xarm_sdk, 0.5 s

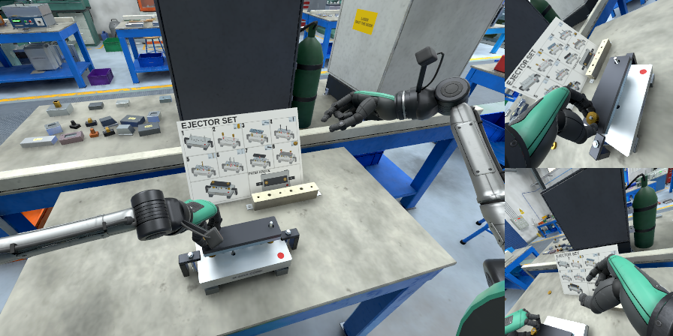R 518 -329 364, 6 84 -54, 100 -8 0, 16, tips 15 25 124, 15 68 125, 6 44 74, -10 40 66, -22 39 60. L 430 -3 145, 0 1 -100, -78 63 1, 19, tips 15 -30 124, 24 -65 126, 5 -63 125, -10 -40 61, -21 -39 55. Base. Head -15 39. Camera 94 -21 636, 73 -20 -65, -26 -97 1
right.set_servo_cartesian([517.5, -328.6, 364.4, -179.7, -57.0, 85.3])
right.set_gripper_position(139)
right.move_thumb(14.8, 25.4, 124.0)
right.move_index(15.1, 68.2, 125.1)
right.move_middle(6.4, 43.9, 74.0)
right.move_ring(-9.7, 39.9, 65.8)
right.move_little(-21.6, 38.8, 59.6)
left.set_servo_cartesian([429.7, -3.2, 145.3, 179.5, 0.6, -128.9])
left.set_gripper_position(172)
left.move_thumb(14.8, -29.8, 124.0)
left.move_index(24.1, -65.0, 125.9)
left.move_middle(5.5, -63.4, 125.0)
left.move_ring(-9.7, -39.6, 60.8)
left.move_little(-20.8, -39.3, 55.1)
base.move(0.0, 0.0, 0.0)
head.move(-15.0, 39.1)

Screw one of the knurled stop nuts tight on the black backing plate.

right.set_servo_cartesian([517.2, -329.4, 364.4, -179.7, -57.0, 85.3])
right.set_gripper_position(137)
right.move_thumb(14.7, 25.5, 124.0)
right.move_index(14.5, 68.6, 124.8)
right.move_middle(6.3, 44.0, 74.3)
right.move_ring(-9.8, 40.2, 65.4)
right.move_little(-21.2, 39.3, 59.2)
left.set_servo_cartesian([425.8, -4.7, 145.9, 179.6, -0.1, -165.6])
left.set_gripper_position(41)
left.move_thumb(16.4, -46.3, 119.1)
left.move_index(22.3, -53.2, 122.7)
left.move_middle(5.4, -55.3, 121.9)
left.move_ring(-9.7, -40.6, 57.2)
left.move_little(-21.1, -40.4, 51.8)
base.move(-0.2, 0.0, 0.0)
head.move(-14.9, 39.0)
